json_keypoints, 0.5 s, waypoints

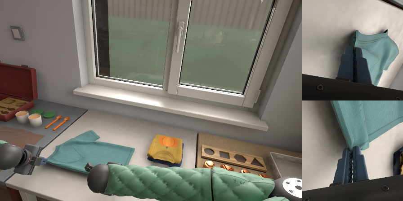R 614 -205 31, 65 0 -76, 76 -1 65, 4. L 614 147 30, 66 0 -75, 75 -1 66, 3. Base. Camera 104 -405 686, 88 15 -46, 20 -98 7
{"right": {"points": [535.1, -204.6, 121.7, 604.7, -204.5, 23.3, 622.6, -204.8, 38.8]}, "left": {"points": [535.4, 147.2, 120.6, 623.0, 147.0, 37.8, 605.5, 147.3, 22.5]}, "base": [0.0, 0.0, 0.000]}

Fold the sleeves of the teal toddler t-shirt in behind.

{"right": {"points": [534.6, -204.5, 121.6, 596.8, -204.3, 16.7, 629.8, -204.9, 45.3]}, "left": {"points": [536.2, 147.6, 120.8, 632.1, 147.2, 45.1, 598.1, 147.8, 15.6]}}
